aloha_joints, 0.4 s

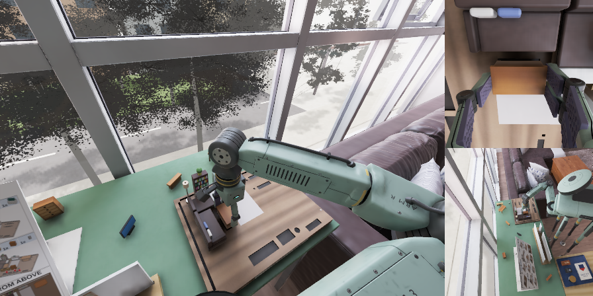R joints 79 102 -74 137 109 -92 125, 534 -42 66, 0 -1 -100, 90 43 0, 68. Torso joints 567. Base. Head -4 37. Camera 243 -6 531, 80 -6 -60, -7 -100 0
[1.373, 1.781, -1.296, 2.397, 1.908, -1.603, 2.188, 0.56, 0.567, 0.000, 0.000, 0.000, -0.070, 0.648]

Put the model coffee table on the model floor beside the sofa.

[1.373, 1.775, -1.308, 2.402, 1.896, -1.597, 2.190, 0.49, 0.567, 0.000, 0.000, 0.000, -0.070, 0.648]
